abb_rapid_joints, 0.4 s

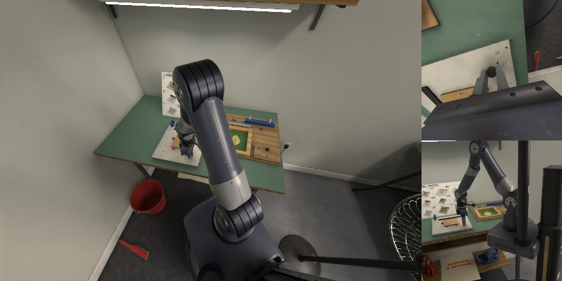R joints -5 42 103 -1 36 134, 451 34 43, 0 -1 -100, -79 62 0, 21. Torso joints 510. Base. Camera 9 121 729, 56 -27 -79, -44 -90 0
MoveAbsJ [-5.0,41.7,102.5,-0.5,35.9,133.5], vmax, fine, tool0;
g_MoveTo 20.5;
Set_torso [509.8];
Set_base [0.0,0.0,0.0];

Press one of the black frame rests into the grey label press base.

MoveAbsJ [-5.1,43.2,102.5,-0.5,34.4,133.6], vmax, fine, tool0;
g_MoveTo 0.0;
Set_base [0.2,0.0,0.0];
